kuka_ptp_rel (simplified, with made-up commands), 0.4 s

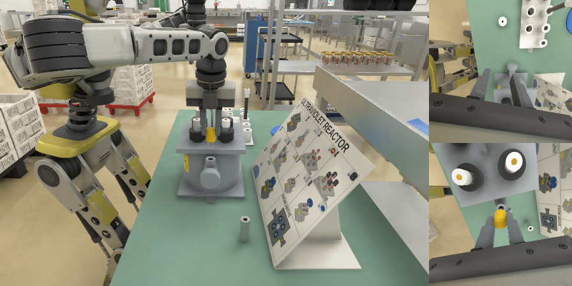R joints 107 35 -103 97 -72 83 -45, 449 -117 235, -3 8 -100, 97 25 -1, 22. L joints 122 65 -89 130 -60 103 -21, 290 230 332, 0 0 -100, 100 0 0, 38. Torso joints 372. Base. Camera 641 -725 523, -26 85 -45, 96 29 1

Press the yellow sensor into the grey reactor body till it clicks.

R: PTP_REL {A1 -0.26, A2 -1.79, A3 -1.75, A4 0.78, A5 -3.30, A6 0.14, A7 1.69}
R: GRIP(0.0)
L: PTP_REL {A1 -0.04, A2 0.10, A3 -0.02, A4 -0.01, A5 -0.05, A6 0.00, A7 -0.11}
